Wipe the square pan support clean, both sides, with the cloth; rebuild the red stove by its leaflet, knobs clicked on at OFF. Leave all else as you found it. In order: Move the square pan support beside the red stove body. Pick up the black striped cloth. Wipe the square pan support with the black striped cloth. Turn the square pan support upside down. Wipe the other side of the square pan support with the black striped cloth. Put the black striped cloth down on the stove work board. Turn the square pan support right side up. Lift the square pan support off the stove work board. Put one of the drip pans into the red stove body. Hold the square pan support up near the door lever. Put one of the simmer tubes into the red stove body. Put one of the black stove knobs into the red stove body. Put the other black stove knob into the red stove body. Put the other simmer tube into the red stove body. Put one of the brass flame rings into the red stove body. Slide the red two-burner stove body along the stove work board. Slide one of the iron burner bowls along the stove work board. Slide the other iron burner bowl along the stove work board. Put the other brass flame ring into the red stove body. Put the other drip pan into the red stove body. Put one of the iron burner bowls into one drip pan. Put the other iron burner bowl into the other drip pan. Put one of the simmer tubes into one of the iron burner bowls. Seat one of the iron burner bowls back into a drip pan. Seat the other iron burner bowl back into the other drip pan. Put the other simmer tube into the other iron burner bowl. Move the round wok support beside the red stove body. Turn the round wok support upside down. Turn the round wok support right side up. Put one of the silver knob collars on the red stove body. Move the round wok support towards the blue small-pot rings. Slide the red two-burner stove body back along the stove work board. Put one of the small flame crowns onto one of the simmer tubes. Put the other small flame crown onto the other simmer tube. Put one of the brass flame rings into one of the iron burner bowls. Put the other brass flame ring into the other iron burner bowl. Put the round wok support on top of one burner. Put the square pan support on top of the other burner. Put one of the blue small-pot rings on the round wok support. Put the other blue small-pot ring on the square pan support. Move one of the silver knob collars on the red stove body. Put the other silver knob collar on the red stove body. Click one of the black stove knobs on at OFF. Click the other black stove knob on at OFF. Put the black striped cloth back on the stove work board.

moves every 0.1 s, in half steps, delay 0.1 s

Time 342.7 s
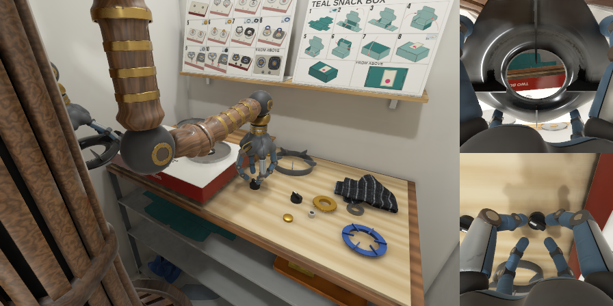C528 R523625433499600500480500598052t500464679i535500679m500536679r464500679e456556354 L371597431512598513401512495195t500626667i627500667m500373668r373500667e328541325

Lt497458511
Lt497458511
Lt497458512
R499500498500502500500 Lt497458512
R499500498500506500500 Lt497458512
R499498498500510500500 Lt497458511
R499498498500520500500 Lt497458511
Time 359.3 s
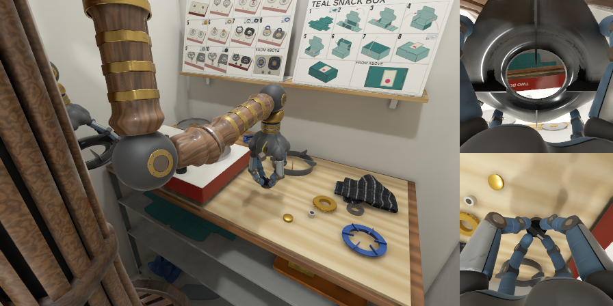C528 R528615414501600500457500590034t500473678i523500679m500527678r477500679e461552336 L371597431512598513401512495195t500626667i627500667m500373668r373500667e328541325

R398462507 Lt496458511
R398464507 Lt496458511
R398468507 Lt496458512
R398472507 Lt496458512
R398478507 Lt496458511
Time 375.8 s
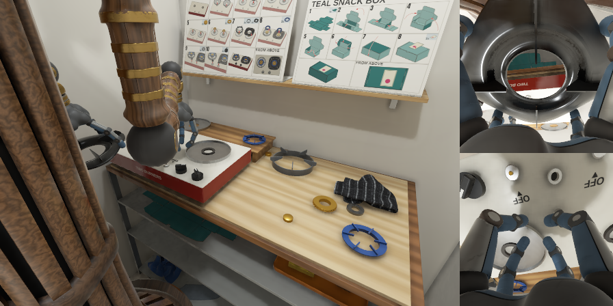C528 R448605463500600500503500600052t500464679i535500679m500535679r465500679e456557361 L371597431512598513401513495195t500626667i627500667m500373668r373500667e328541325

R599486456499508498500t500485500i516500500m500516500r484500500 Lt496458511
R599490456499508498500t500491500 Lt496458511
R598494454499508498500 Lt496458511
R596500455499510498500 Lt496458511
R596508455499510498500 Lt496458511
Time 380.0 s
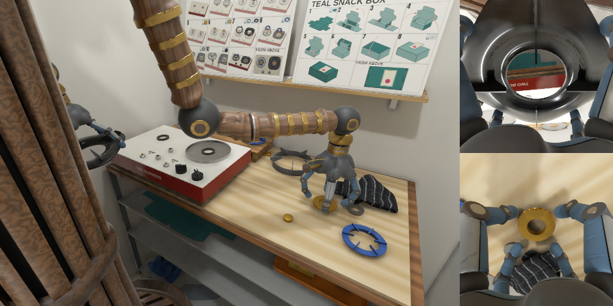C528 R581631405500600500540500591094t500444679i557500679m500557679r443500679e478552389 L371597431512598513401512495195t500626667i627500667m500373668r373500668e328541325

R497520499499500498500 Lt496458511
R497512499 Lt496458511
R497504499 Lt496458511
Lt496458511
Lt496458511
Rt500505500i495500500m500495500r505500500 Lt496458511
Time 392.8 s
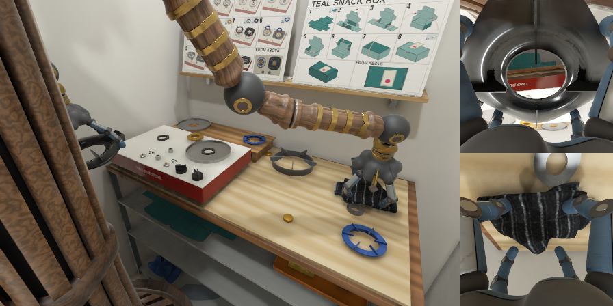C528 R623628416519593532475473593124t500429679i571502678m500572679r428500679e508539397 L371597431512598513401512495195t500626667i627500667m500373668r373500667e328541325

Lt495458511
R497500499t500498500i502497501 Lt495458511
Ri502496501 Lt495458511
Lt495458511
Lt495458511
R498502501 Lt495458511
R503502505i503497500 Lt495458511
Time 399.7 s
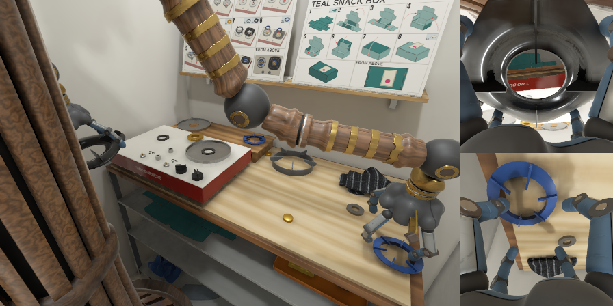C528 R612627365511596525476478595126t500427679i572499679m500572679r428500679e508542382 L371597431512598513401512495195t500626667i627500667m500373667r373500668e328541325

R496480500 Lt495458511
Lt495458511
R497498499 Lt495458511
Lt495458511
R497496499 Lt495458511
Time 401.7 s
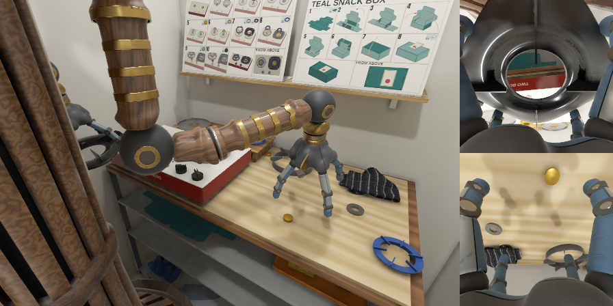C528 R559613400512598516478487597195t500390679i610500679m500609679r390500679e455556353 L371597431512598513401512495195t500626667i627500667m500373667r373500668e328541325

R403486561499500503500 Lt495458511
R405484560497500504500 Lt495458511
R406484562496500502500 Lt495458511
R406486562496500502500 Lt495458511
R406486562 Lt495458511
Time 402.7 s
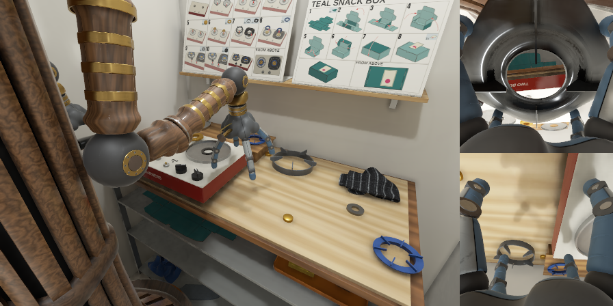C528 R508605434512599509479493597195t500390679i610500679m500609679r390500679e447553339 L371597431512598513401512495195t500626667i627500667m500373667r373500668e328541325

R406496562496498502500 Lt495458511
R408496561496500502500 Lt495458511
R407498559496500502500 Lt495458511
R405500560496500502500 Lt495458511
R407500559496500502500 Lt495458511
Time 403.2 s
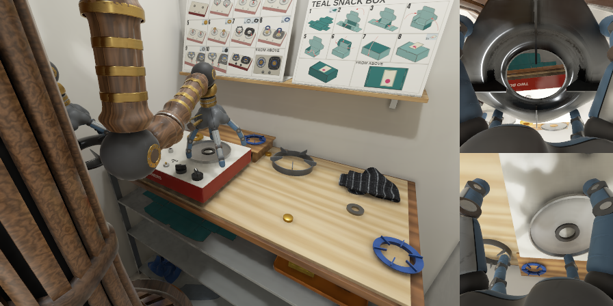C528 R482604451512599505479497598195t500390679i610500679m500609679r390500679e450555347 L371597431512598513401512495195t500626667i627500667m500373667r373500668e328541325

R408498561496500502500 Lt495458511
R408498561496500502500 Lt495458511
R408498561 Lt495458511
R407498559498500501500 Lt495458511
R407498559496500502500 Lt495458511m500566512
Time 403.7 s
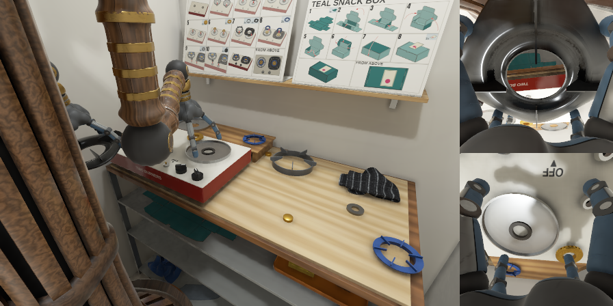C528 R457604468512599502479501598195t500390679i610500679m500609679r390500679e453557363 L371597431512598513401512495195t500626667i627500667m500373667r373500668e328541325

R407498559496498502500 Lt495458511
R407498559496498502500 Lt495458511
R407498559496500502500 Lt495458511
R408498561496500502500 Lt495458511
R407498559497500504500 Lt495458511
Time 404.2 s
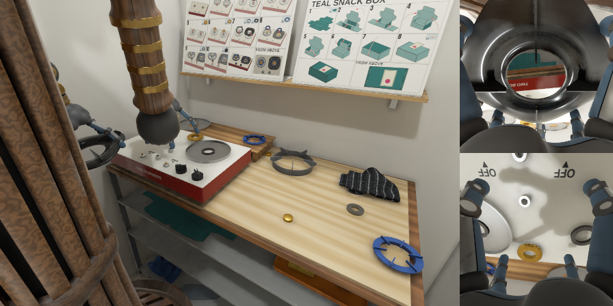C528 R432605484512599497480505598195t500390679i610500679m500609679r390500679e453555386 L371597431512598513401512495195t500626667i627500667m500373667r373500667e328541325

R407498559497500504500 Lt495458511
R409498560 Lt495458511
R409498560498500501500 Lt495458511
R412500556496500502500 Lt495458511
R427502546 Lt495458511
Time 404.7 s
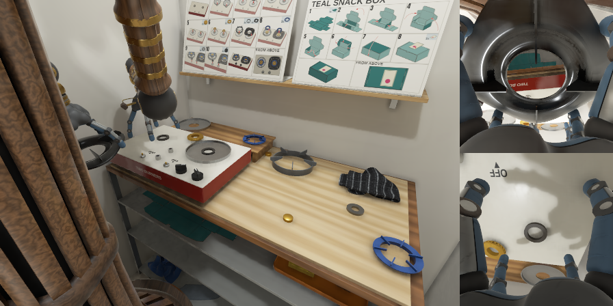C528 R407605501513599493480509598195t500390679i610500679m500609679r390500679e447547411 L371597431512598513401512495195t500626667i627500667m500373667r373500667e328541324

R444506535500500504500 Lt495458511
R465508520 Lt495458511
R484508508 Lt495458511
Lt495458511
R502500499 Lt495458511
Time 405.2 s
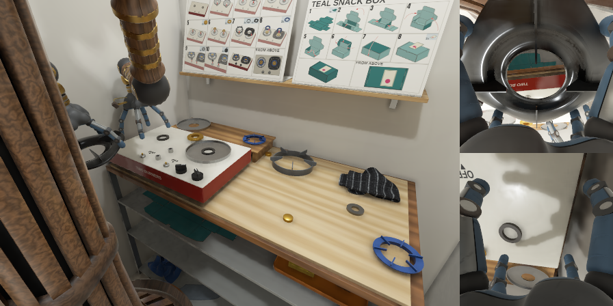C528 R395607508512599492480510597195t500390679i610500679m500609679r390500679e440540423 L370597431512598513401513495195t500626667i627500667m500373667r373500667e328541324

Lt495458511
R502500499500500500500 Lt495458511
Lt495458511
R501498497 Lt495458511
Lt495458511
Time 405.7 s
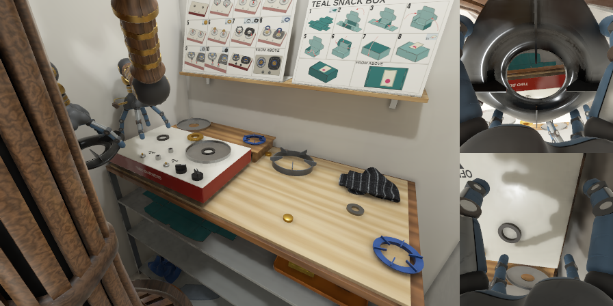C528 R395607508512599492480510598195t500390679i610500679m500609679r390500679e440540424 L371597431512598513401513495195t500626667i627500667m500373667r373500667e328541324

Lt495458511
R503498496 Lt495458511
R505498497 Lt495458511
Lt495458511
Lt495458511
Lt495458511
Lt495458511
R501502497 Lt495458511m501566512
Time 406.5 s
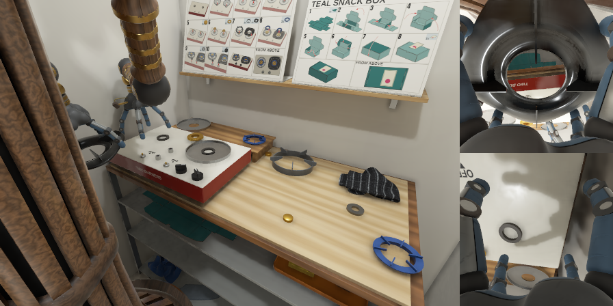C528 R396607508512599492480510598195t500390679i610500679m500609679r390500679e440540423 L371597431512598513401513495195t500626667i627500667m500373667r373500667e328541324

R501506497 Lt495458511
R501514497 Lt495458511
R501522497 Lt495458511
R502526499 Lt495458511
R502526499 Lt495458511
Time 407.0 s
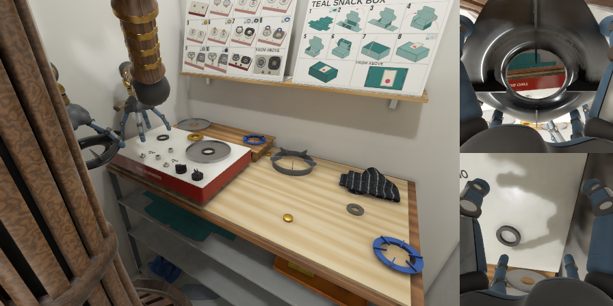C528 R396611508512599492480510597195t500390679i610500679m500609679r390500679e440540423 L371597431512598513401513495195t500626667i627500667m500373667r373500667e328541324

R503522496 Lt495458511r562499512
R501516497 Lt495458511
R503510496 Lt495458511
R504504495 Lt495458511
R510500493 Lt495458511
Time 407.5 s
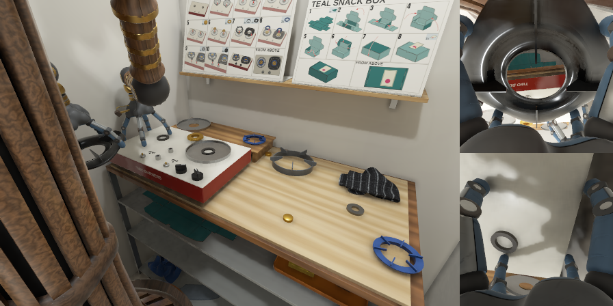C528 R396616508512599492480510597195t500390679i610500679m500610679r390500679e439540423 L371597431512598513401513495195t500626667i627500667m500373667r373500667e328541324

R514498488 Lt495458511
R520498486 Lt495458511
R524498481i497496501 Lt495458511
R528498476i495495502m495494503 Lt495458511
R534496474i492494503m494491504 Lt495458511
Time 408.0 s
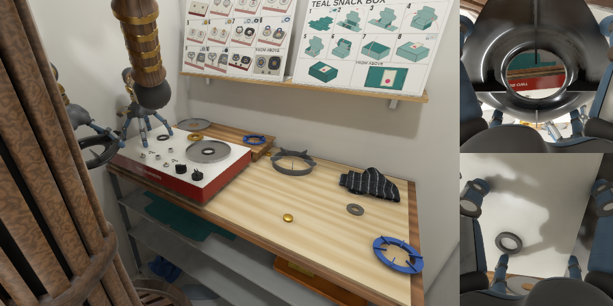C528 R398616506511599493480509598195t500390679i616508676m506618675r390500679e441542420 L370597431512598513401513495195t500626667i627500667m500373667r373500667e328541324

R536496473i489492505m493487506 Lt495458511
R534498474i489492505m493486506 Lt495458511
R533498476i488491505m492485506 Lt495458511
R533498476i487490505m491484505 Lt495458511
R531498477i486489505m490484505 Lt495458511
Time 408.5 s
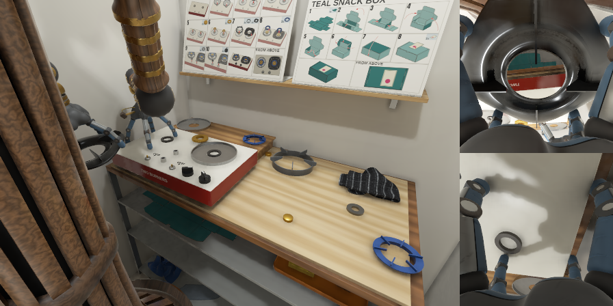C528 R405616501511599493480509597195t500390679i615505677m505615677r390500679e445545414 L370597431512598513401513495195t500626667i627500667m500373667r373500667e328541324

R528498481i486488504m489484505 Lt495458511
R525498483i486489504m488485505 Lt495458511
R520498486 Lt495458511
R515498490m490487504 Lt495458511
Lt495458511
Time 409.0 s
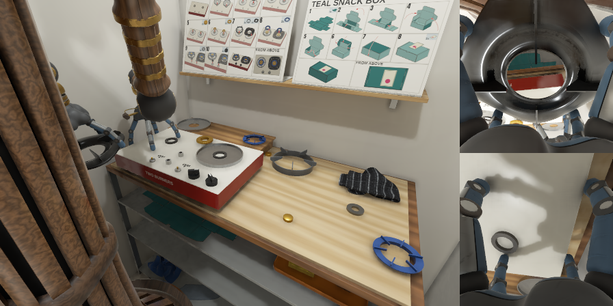C528 R408616498511599493480509597195t500390679i609499679m500609679r390500679e447548409 L370597431512598513401513495195t500626667i627500667m500373667r373500667e328541324

Lt495458511
Ri491494503 Lt495458511
Ri491495503m493490503 Lt495458511
R510500493i492496503 Lt495458511
Ri493497502m494492502 Lt495458511
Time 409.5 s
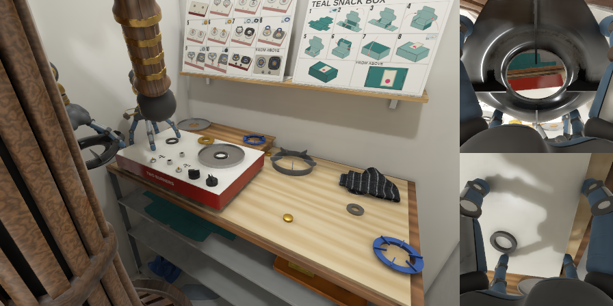C528 R409616498511599493479509597195t500390679i607497680m498607680r390500679e447548409 L370597431512598513401513495195t500626667i627500667m500373667r373500667e328541324

Rm495492502 Lt495458511
Ri494498502m496493502 Lt495458511
Ri495498502 Lt495458511
Ri496499502m497494502 Lt495458511
Ri496500501m497495502 Lt495458511
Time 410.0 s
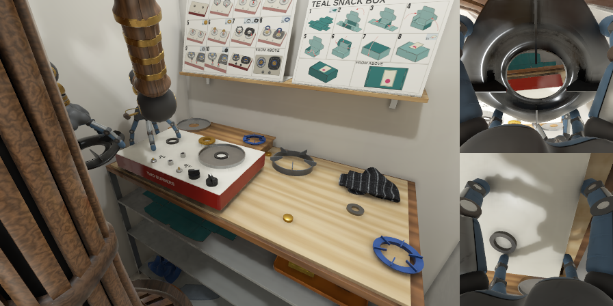C528 R409616498511599493479509597195t500390679i607497680m497607680r390500679e447548409 L371597431512598513401513495195t500626667i627500667m500373667r373500667e328541324

Ri497500501m498495502 Lt495458511
Ri497500500m498495501 Lt495458511
Ri498501500m499496501 Lt495458511
Lt495458511
Ri499501500m500497501 Lt495458511
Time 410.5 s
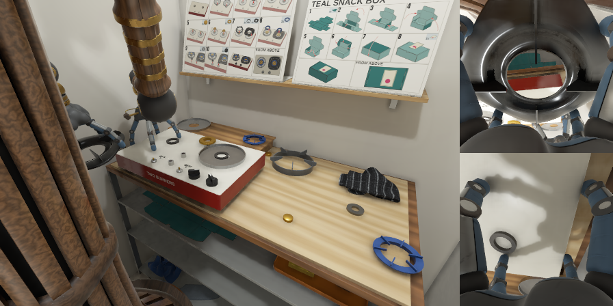C528 R410616498511599493480509597195t500390679i607499680m498607680r390500679e447548409 L371597431512598513401513495195t500626667i627500667m500373667r373500667e328541324

R506498495i500501500 Lt495458511
R510498493i501500500m500498501 Lt495458511
R516498487i501500500 Lt495458511
R525498483m499497501 Lt495458511
R535500476i499498501 Lt495458511
R546500467i497495502 Lt495458511
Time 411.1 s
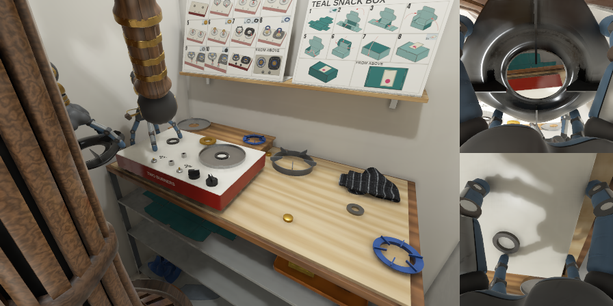C528 R412616496511599493479509597195t500390679i612504678m503613678r390500679e448549407 L370597431512598513401513495195t500626667i627500667m500373667r373500667e328541324

R555498463499504498500i493494503m494489504 Lt495458511
R559498461i490489504m493486505 Lt495458511
R557498462i489492504m492485506 Lt495458511
R555498463i489491504m491485506 Lt495458511
R555498463i489490504m490485506 Lt495458511
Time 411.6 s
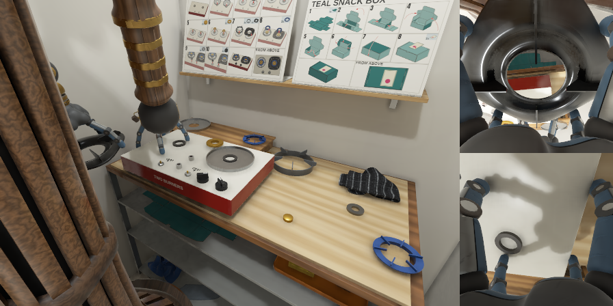C528 R422616489511599493480509598195t500390679i614505677m507615676r390500679e451552396 L371597431512598513401513495195t500626667i627500667m500373667r373500667e328541324

R557498462i489489504m489485505 Lt495458511
R557498462i488490504m489485505 Lt495458511
R559500461i488490504m488485505 Lt495458511
R560500463m487486504 Lt495458511
R559500461i489491503m486486504 Lt495458511
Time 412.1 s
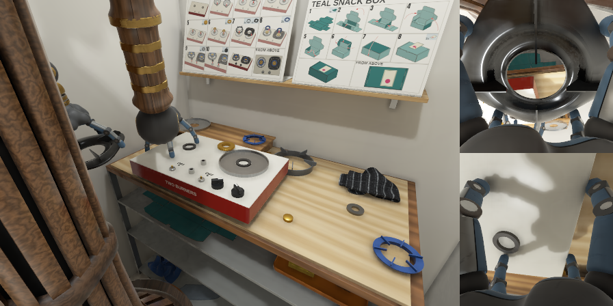C528 R434616481511599493480509598195t500390679i611500678m504611678r390500679e453555385 L370597431512598513401513495195t500626667i627500667m500373667r373500667e328541324

R559500461i489491503m486486504 Lt495458511
R559498461 Lt495458511
R557500462 Lt495458511
R552500466 Lt495458511
R544498471i493493502 Lt495458511
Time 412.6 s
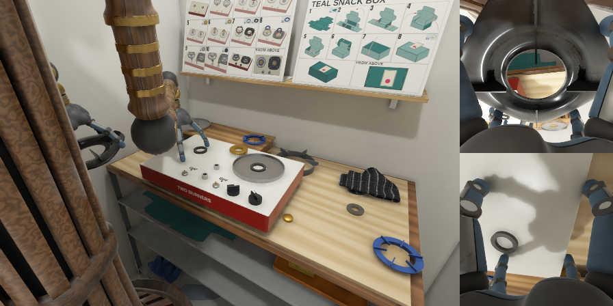C528 R447616473511599493480509598195t500390679i608499679m499609679r390500679e454556375 L370597431512598513401513495195t500626667i627500667m500373667r373500667e328541324

R534500478m490489503 Lt495458511
R525500483i494493502 Lt495458511
Lt495458511
Ri494493502m491489503 Lt495458511
Lt495458511
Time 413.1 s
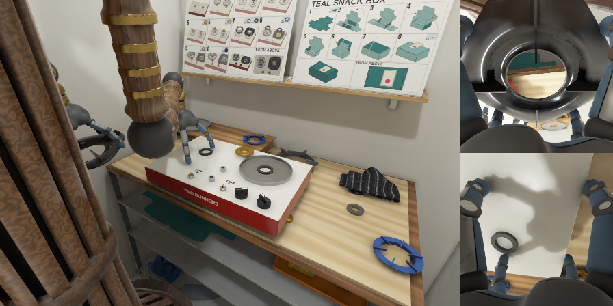C528 R452616469511599493480509598195t500390679i608499680m499609679r390500679e454556370 L370597431512598513401513495195t500626667i627500667m500373667r373500667e328541324

Ri495494501 Lt495458511
Ri496494501m492490503 Lt495458511
Lt495458511
Ri497495501 Lt495458511
Rm493491502 Lt495458511
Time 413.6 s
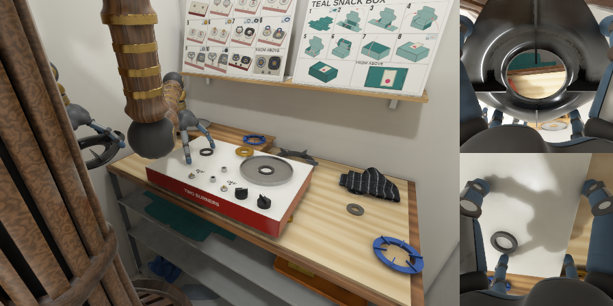C528 R452616469511599493480509598195t500390679i607498680m499608680r390500679e454556370 L371597431512598513401513495195t500626667i627500667m500373667r373500667e328541324

Ri498496501m493492502 Lt495458511
Lt495458511
Ri499497500m494493502 Lt495458511
Ri499498500m495494502 Lt495458511
Lt495458511
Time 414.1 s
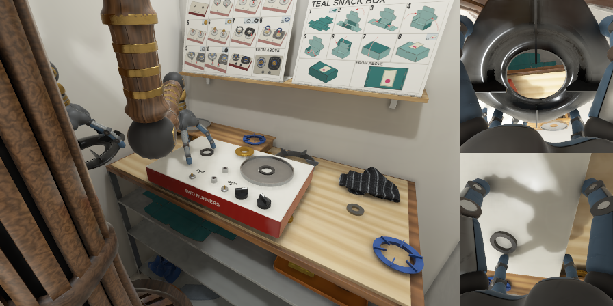C528 R453616469511599493480509598195t500390679i608498680m498607680r390500679e454556370 L371597431512598513401513495195t500626667i627500667m500373667r373500667e328541324

Ri500499500m496495502 Lt495458511
Lt495458511
Ri501500500 Lt495458511
Rm497495501 Lt495458511
Ri500501500m497496501 Lt495458511
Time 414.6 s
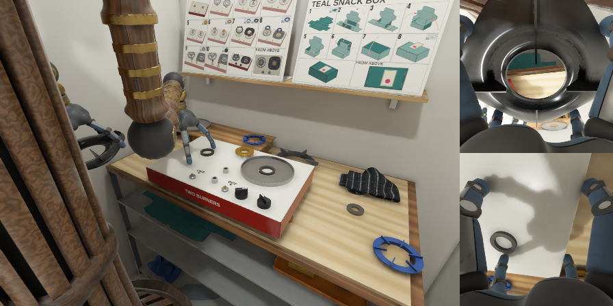C528 R453616468511599493480509598195t500390679i609498679m498608680r390500679e454556370 L371597431512598513401513495195t500626667i627500667m500373667r373500667e328541325

R507500496i500502500m498496501 Lt495458511
R510498493m498497501 Lt495458511
R517498489m498497501 Lt495458511
R527500482m498496501 Lt495458511
R536500475i499499500 Lt495458511
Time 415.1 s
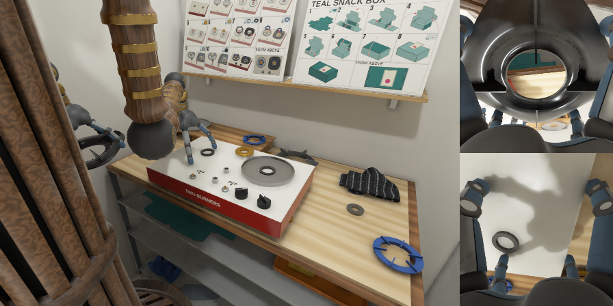C528 R455616468511599493480509597195t500390679i612502678m502612678r390500679e454557369 L371597431512598513401513495195t500626667i627500667m500373667r373500667e328541325

R546498467i496496501 Lt495458511
R555498463i492495503m492488505 Lt495458511
R559498461i490494504m491485506 Lt495458511
R555498463i490493504m490485506 Lt495458511
R555498463i489492505m489483506 Lt495458511
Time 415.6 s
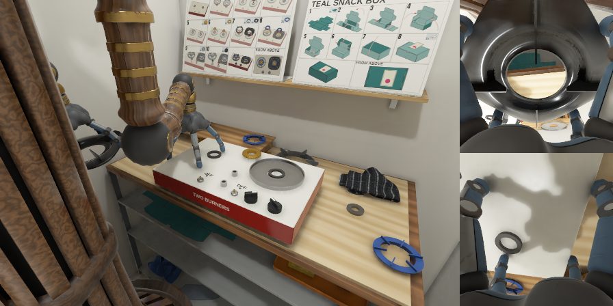C528 R465616461511599493480509597195t500390679i615506676m505616676r390500679e453557363 L370597431512598513401513495195t500626667i627500667m500373667r373500667e328541324

R555498463i488491505m488483506 Lt495458511
R556498465i488491505m488482506 Lt495458511
R555498463i488490504m488482506 Lt495458511
R555498463i488489504 Lt495458511
R557500462m489483505 Lt495458511
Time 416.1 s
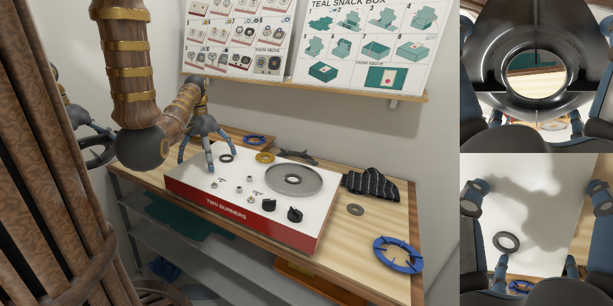C528 R476616453511599493480509597195t500390679i611502678m500611678r390500679e452556356 L370597431512598513401513495195t500626667i627500667m500373667r373500667e328541324

R557500462i489490503 Lt495458511
R555498463 Lt495458511
R555498463m491485504 Lt495458511
R555500463 Lt495458511
R557500462i491493503m492487504 Lt495458511
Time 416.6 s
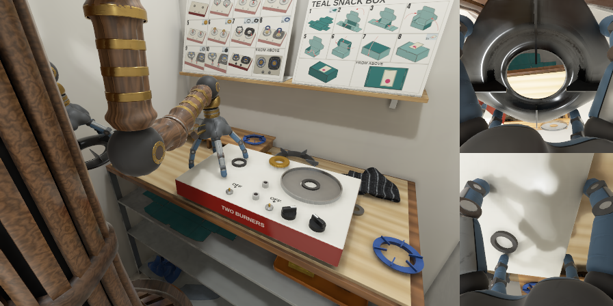C528 R488616445511599493480509598195t500390679i609499679m499608679r390500679e452555351 L371597431512598513401513495195t500626667i627500667m500373667r373500667e328541325

R555498463 Lt495458511
R550498466m493487503 Lt495458511
R541500470i491494503m493488503 Lt495458511
R531500477 Lt495458511
R525498483m494489503 Lt495458511
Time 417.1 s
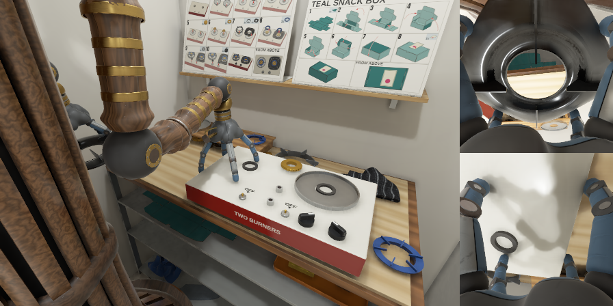C528 R498616439511599493480509598195t500390679i610499679m499608679r390500679e451555348 L371597431512598513401513495195t500626667i627500667m500373667r373500667e328541325

Ri491495503 Lt495458511
Lt495458511
Lt495458511
Ri491495502m494490503 Lt495458511
Lt495458511
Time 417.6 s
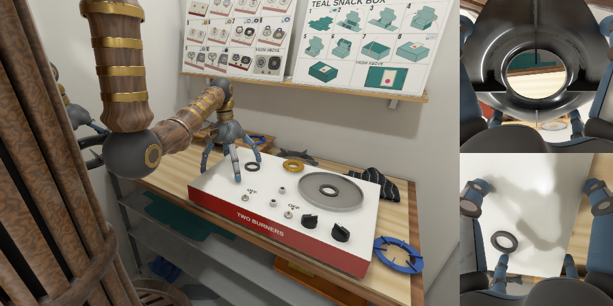C528 R499616438511599493480509598195t500390679i609499679m499608679r390500679e451555347 L371597431512598513401513495195t500626667i627500667m500373667r373500667e328541325

Ri491496502 Lt495458511
Ri492496502 Lt495458511
Rm495491502 Lt495458511
Ri493497502m496492502 Lt495458511
Lt495458511
